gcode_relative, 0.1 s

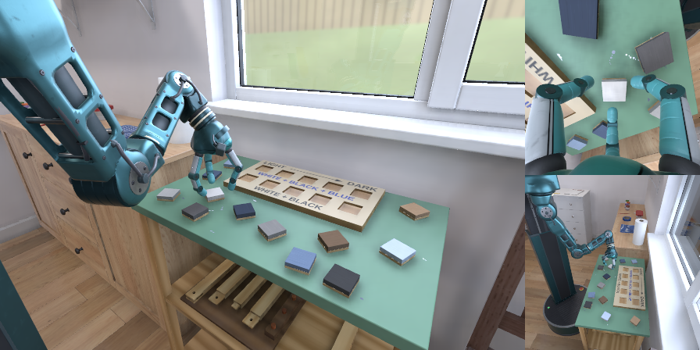R 288 318 803, 0 -1 -100, -94 33 -1, 63, tips 0 -40 153, 35 20 153, -34 20 153. Base. Camera 275 -314 1107, 19 89 -41, 98 -22 -1

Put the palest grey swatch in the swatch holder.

G91 G1 X0.0 Y1.6 Z-0.6 A0.0 B0.0 C0.0 S63.6
